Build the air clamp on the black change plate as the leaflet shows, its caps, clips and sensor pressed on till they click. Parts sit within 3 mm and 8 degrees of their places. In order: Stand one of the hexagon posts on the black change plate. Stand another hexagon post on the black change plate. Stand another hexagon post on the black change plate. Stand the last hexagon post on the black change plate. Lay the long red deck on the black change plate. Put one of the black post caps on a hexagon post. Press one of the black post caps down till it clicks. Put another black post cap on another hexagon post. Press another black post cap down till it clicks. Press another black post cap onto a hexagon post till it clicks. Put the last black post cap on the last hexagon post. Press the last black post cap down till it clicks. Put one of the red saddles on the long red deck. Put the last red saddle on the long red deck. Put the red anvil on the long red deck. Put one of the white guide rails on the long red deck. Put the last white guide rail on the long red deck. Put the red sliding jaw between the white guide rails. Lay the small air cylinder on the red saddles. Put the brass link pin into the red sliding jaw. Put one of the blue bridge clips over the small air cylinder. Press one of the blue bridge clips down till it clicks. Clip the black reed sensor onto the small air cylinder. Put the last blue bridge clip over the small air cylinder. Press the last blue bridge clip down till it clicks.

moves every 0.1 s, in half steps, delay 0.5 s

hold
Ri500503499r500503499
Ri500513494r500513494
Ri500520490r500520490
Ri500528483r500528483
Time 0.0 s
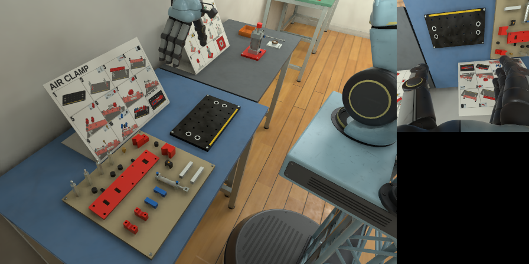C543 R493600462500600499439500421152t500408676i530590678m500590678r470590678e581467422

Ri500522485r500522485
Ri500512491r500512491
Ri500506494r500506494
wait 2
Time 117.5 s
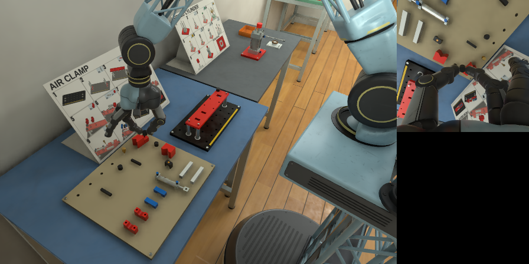C543 R466643411498600500400498500011t500481676i530606670m500515678r470606670e546486429

R592494594
R593494593e573488530
R590494593501500498500e573490530
R592496594
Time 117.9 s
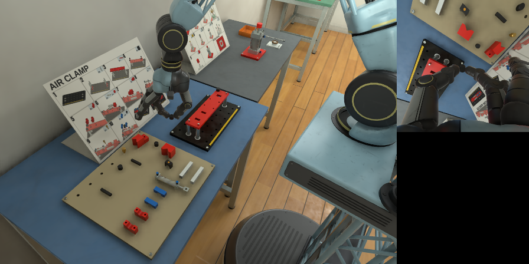C543 R484641429498600500400498500011t500481676i530606670m500515678r470606670e558482435

R590496593
R587496588
R581498581
R567512568
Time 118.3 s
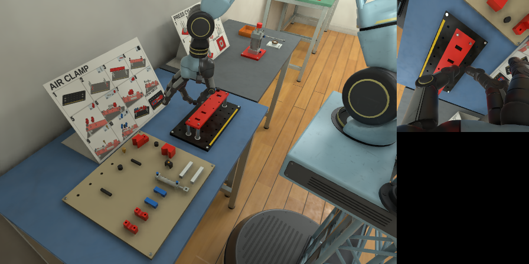C543 R506640452498600499400498500011t500481676i530606670m500515678r470606670e578478443

R550528550
R527534530
R509530512
R502520501
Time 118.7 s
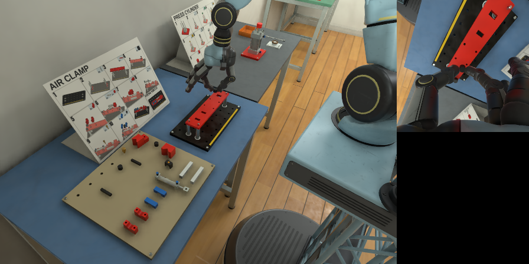C543 R525639472498600500400498499011t500481676i530606670m500515678r470606670e593477448

hold
hold
R500500500
hold
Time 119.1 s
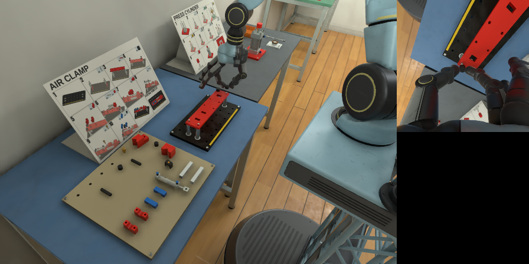C543 R534644481498600499400498500011t500481676i530606670m500515678r470606670e595480452

hold
hold
hold
R500502500500500497500
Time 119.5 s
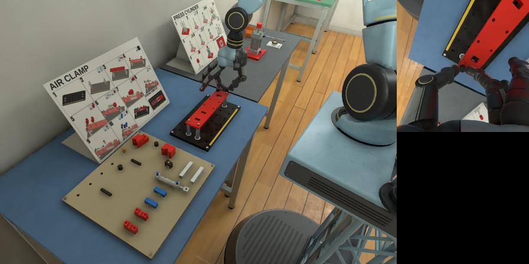C543 R535647481499600500400499500011t500481676i530606670m500515678r470606670e594481454

R498504499
R498506499
R500506500
R500506500e504508511
R498508499e503508510
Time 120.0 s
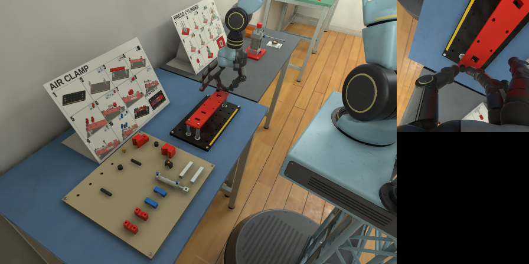C543 R535647481499600500400499500011t500481676i530606670m500515678r470606670e593481454

R500512500e497508508
R500512500e494506505
R500510500e494506505
R500508500e495504504
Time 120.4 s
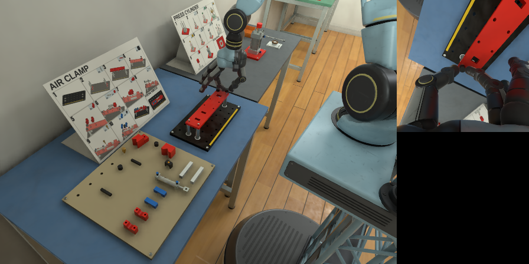C543 R535648481500600500400500500011t500481676i530606670m500515678r470606670e592482455

R500500500
R500498500
hold
hold
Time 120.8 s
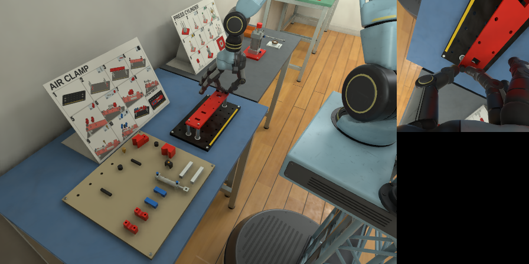C543 R534650481500600500400500500011t500481676i530606670m500515678r470606670e592483456

hold
hold
Rt500503499m500495499r500499501
Rt500501500m500498500r500499500
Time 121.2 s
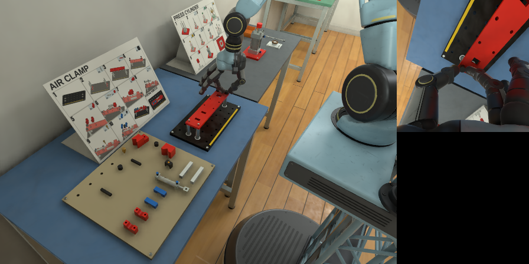C543 R534651481500600500400500500011t500481676i530606670m500515678r470606670e592483456

Rt500499500m500500499r500500499
Rm500500499r500501500
Rt500499500m500501500
Rt500499500m500501500
Rt500497500m500503500r500499500
hold
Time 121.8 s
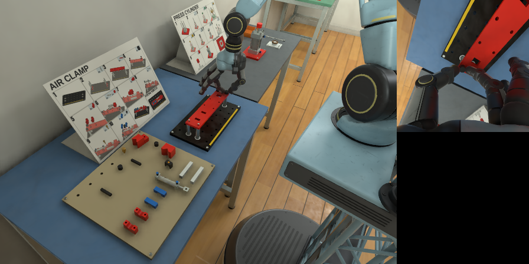C543 R534650481500600500400500500012t500481676i530606670m500516678r470605671e592483456

Ri500502499m500503500r500502498
Ri500510493r500510493
R500498500i500514490r500512492
R500492500i500514490r500514490
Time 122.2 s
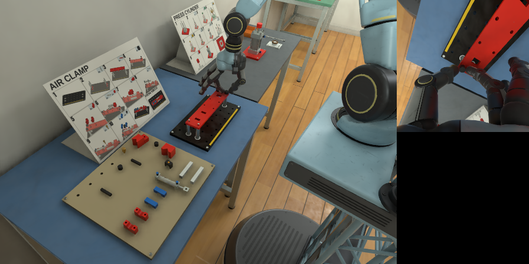C543 R534651481500600500400500500015t500479676i530606670m500518678r470607671e592483456

R501484498t500501500i500511492m500499500r500511492
R500484497t500505500m500495500
R498488499
Rt500505500i500501499m500495500
R500498500t500505500m500495500
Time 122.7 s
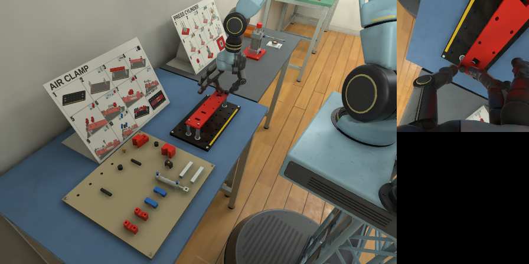C543 R534651481500600500400500500020t500477676i530613665m500520678r470614665e592483456

R500502500499500502500t500505500m500495500
R500506500t500505500m500495500
R500510500t500505500m500495500
R500512500t500505500m500495500
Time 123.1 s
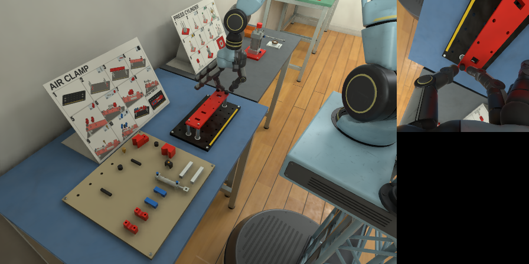C543 R534647481500600500400500500012t500481676i530624657m500516678r470625657e593482454

R500512500t500505500m500501500
R501516498t500505498i500498502m500493497r500499501
R501520498i500495504r500497502
R500520500t500503498i500494505r500497503
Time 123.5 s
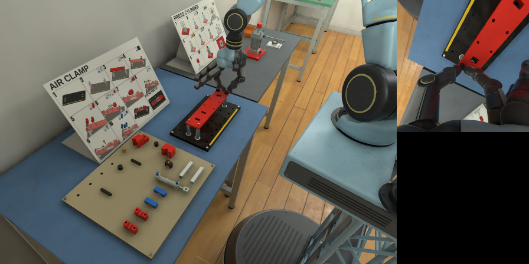C543 R534648481499600499400499500003t500485676i530625657m500512678r470625657e593482455

Ri500495504
Ri500497503r500496504
Ri500498502r500497502
R501518498
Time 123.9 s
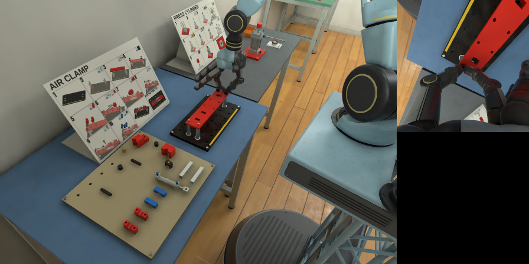C543 R534649481499600499400499500000t500488676i530625657m500511678r470624657e593483456

R501516498r500502498
R501500498t500501499i500501499m500497499
R498482496t500494500i500504496m500505500r500505496
R478460476500498500500t500489501i500507494m500512501r500505496
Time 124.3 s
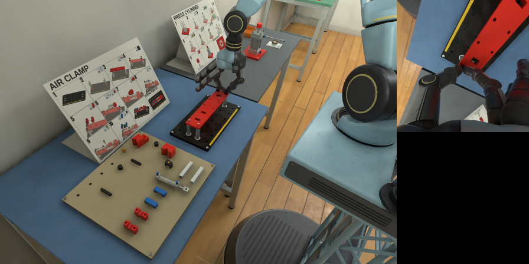C543 R534649481499600499400499500000t500487675i530619662m500510677r470620661e592483456

R450446450500496500500t500488501m500514501r500505496
R425466426r500505496
R411494413498496499500r500505496e440500480
R407510407498494499500r500505496e430510487
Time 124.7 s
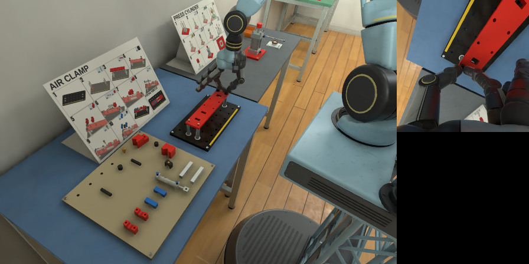C543 R534649480499600499400499500000t500487675i530618663m500510677r470616665e593482455

R405512406500494500500e424512485
R405510403500496500500e422514481
R407510405500496500500
R407512407499494502500
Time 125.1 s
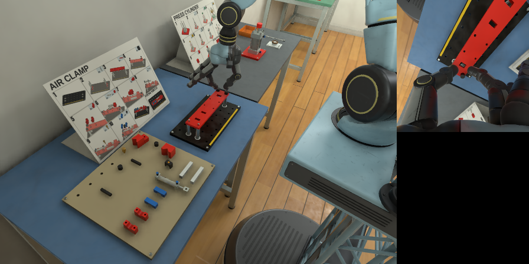C543 R525640471499600500400499498021t500477676i530625657m500522678r470620661e589478448

R405510406499494502500
R405510403499494502500
R405510403e426528472
R407510405499496502500e426532472
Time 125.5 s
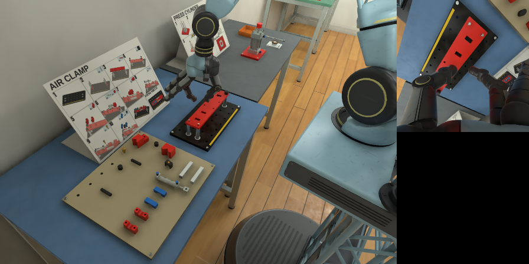C543 R502643448501600499400501494025t500475676i530625657m500523678r470624657e568481442

R407510407500494500500e424534468
R405510406502494501500e425538463
R408512406500494503500
R412512411
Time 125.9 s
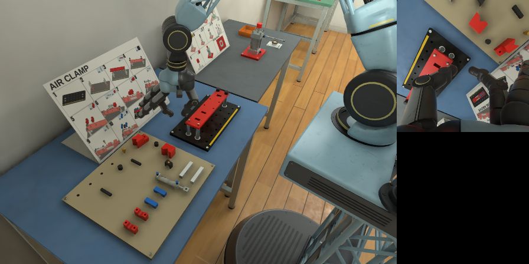C543 R483645430501600499400501490025t500475676i530625657m500523678r470625657e555485438

R417512417499496502500
R435524433499496502500
R453536452500496503500
R475536474
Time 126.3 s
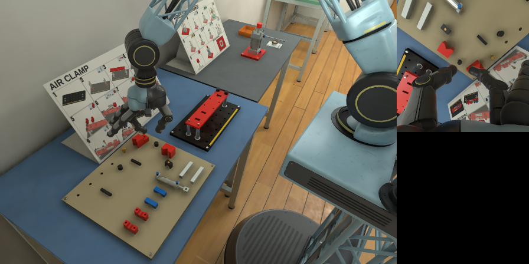C543 R463647409501600500401501487025t500475676i530625657m500523678r470625657e538493431

R490532490
R499520502
hold
hold
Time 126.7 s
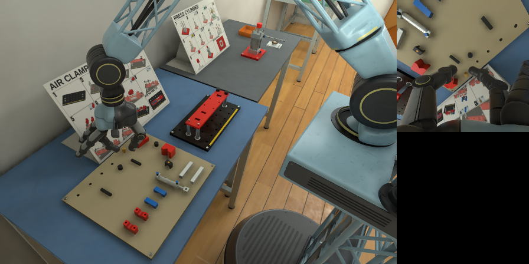C543 R444652390501600499401501483025t500475676i530625657m500523678r470625657e521505421

R500500500
hold
hold
hold
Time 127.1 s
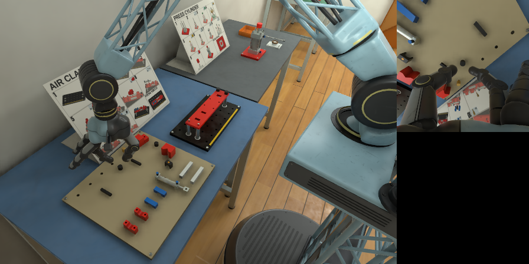C543 R442658388500600500402500483025t500475676i530625657m500523678r470625657e518508420

R502512501t500502500m500498500
R500526500500498500500t500503499i500499501m500496499r500499501
R500532500t500501500i500499500m500500501r500500499
R500528500t500502500m500498500r500499500e488520506
R500522500t500506498i500496503m500492497r500496503
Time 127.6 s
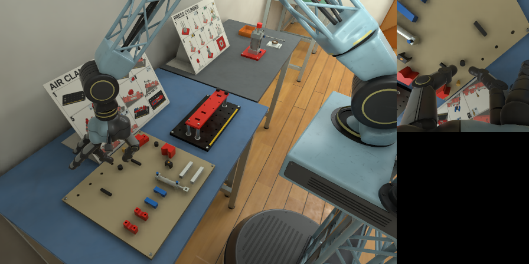C543 R442658388500600500402500483025t500475676i530625657m500523678r470625657e518508420

R499518502t500500501i500502499m500499500r500501499
R500510500t500499501i500502499
R501506498t500497501
Rm500502501
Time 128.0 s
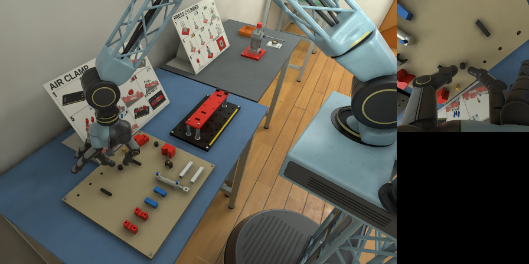C543 R442663388500600500402500482022t500477675i530623658m500522678r470624658e516510420

hold
hold
R502500501
R502498501
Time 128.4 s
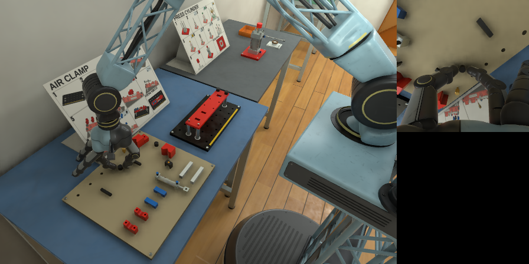C543 R442667388500600500402500482019t500478676i530625657m500520678r470624657e515513420

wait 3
Rt500503500m500496500
Rt500505500m500495500
Rm500495500
Rt500505500m500495500
Rt500501500m500498499
R500500500t500503499i500498502m500494498r500498502
R500490500i500494505m500493497r500496504
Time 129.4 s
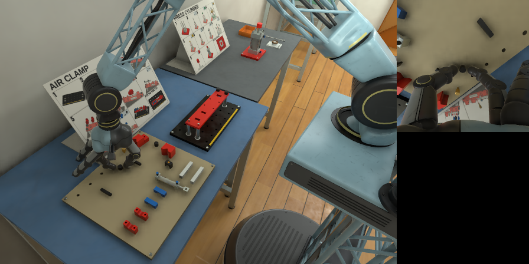C543 R442667388500600500402500482020t500477676i530625657m500520678r470624657e515513420

R500472500t500504498i500492506r500494505
R516448509i500493506r500492506
R544428528i500492506r500492506
R574430548i500492506r500493505
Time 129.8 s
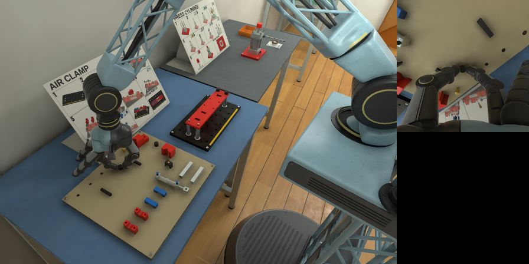C543 R442667388500600500402500482012t500481676i530625657m500517679r470624657e515513420

R599450565t500504499i500496503r500494504
R611468571i500497502r500494504e586438539
R616472572e588442539
R619472575r500496503e592446531
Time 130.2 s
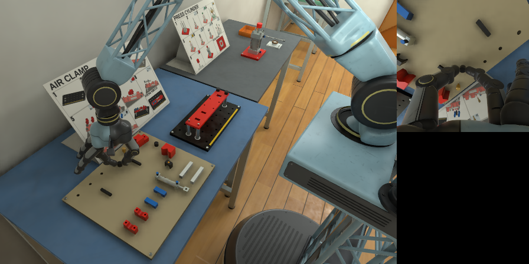C543 R444659389500600500402500482011t500481676i530617663m500516678r470617663e522505422

R617472573i500498501r500496503
R613474573
R610474570
R599486562i500498501
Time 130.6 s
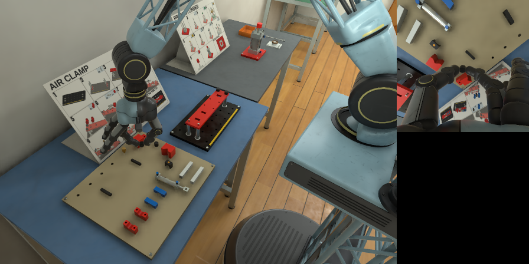C543 R465648403499600500402499482011t500481676i530611668m500516678r470610668e541490428

R578506549
R552522534i500497501
R524528518
R508524506
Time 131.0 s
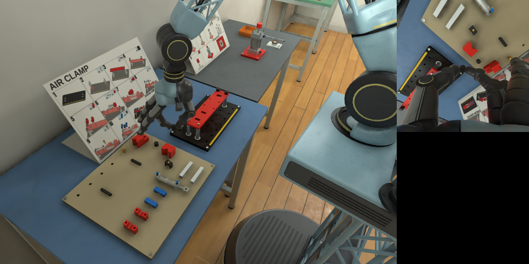C543 R487643417499600500402499482011t500481676i530608669m500516678r470606671e557481431

R500514500
R498506499
hold
hold
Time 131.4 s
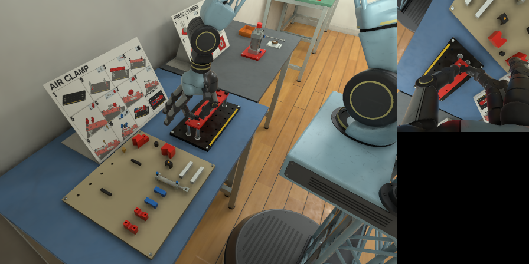C543 R505644428499600499402499482011t500481676i530605671m500515678r470605671e567477434

hold
hold
hold
R500500500501500498500e500504507
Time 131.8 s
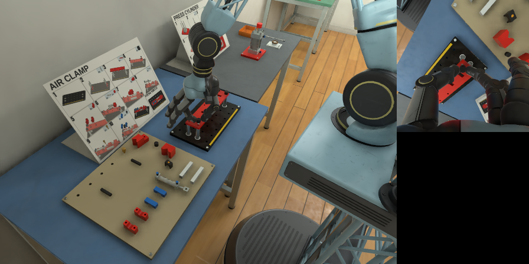C543 R505647428500600499402500482011t500481676i530605671m500515678r470605671e565478435

R500500500502500494500e494506508
R500502500500498493500e489508504
R498502499502500491500
R500504500500500493500
R500504500
R500506500
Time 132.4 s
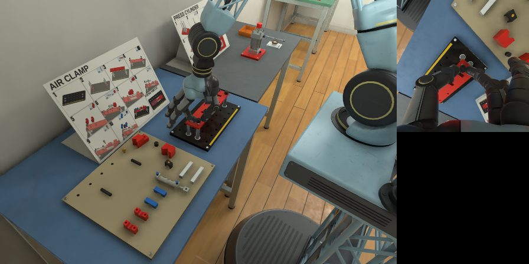C543 R505647428501600500402500482011t500481676i530605671m500515678r470605671e565479435

R500508500
R500510500
R500512500
R500510500
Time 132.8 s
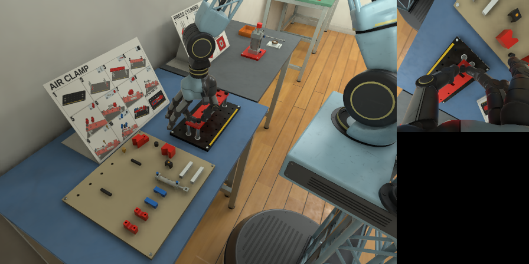C543 R505647428506600500402506482011t500481676i530605671m500515678r470605671e563480436

R500510500
R500508500
hold
R500498500
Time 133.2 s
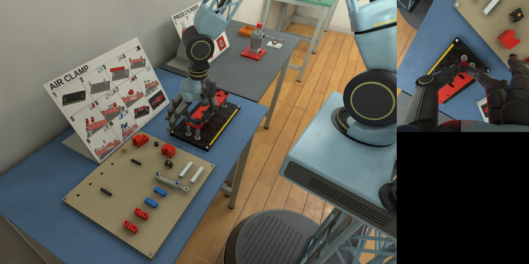C543 R505649428507600500402506481011t500481676i530605671m500515678r470605671e561482437

hold
hold
hold
hold
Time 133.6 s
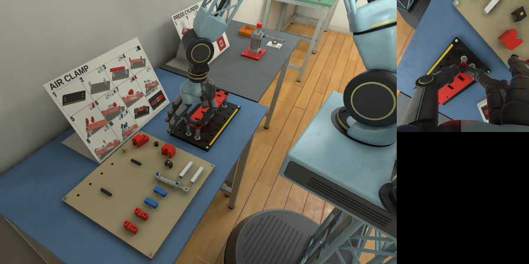C543 R505651428506600500402506481011t500481676i530605671m500515678r470605671e560482437

hold
R503502500t500502499m500498499
Rt500499500m500499500
Rm500501500
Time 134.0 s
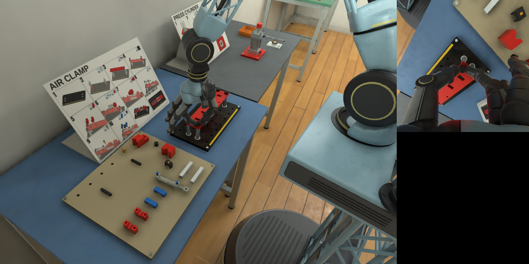C543 R505650428506600500402506481011t500481676i530605671m500515678r470605671e560482437

Rt500499500
Rt500499500m500501500
R500500500t500498500m500501500
Rt500497500m500503500
